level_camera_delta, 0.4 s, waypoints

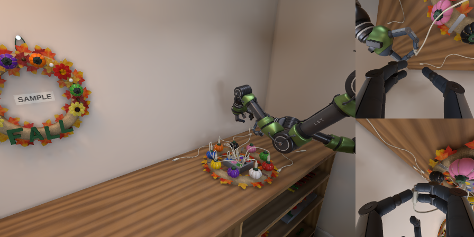R 493 481 1165, -75 54 38, -11 46 -88, 5, tips 0 -12 128, 12 10 130, -12 11 130. L 437 394 1145, 59 71 38, -81 55 22, 30, tips 0 24 145, 12 -23 146, -12 -23 147. Base. Camera 630, -1 31 95, 100 3 0

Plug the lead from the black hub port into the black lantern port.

R499492497508498516495t500507496i500494497m500491496 L531521529505502488501t500500500m500500500 B500500500
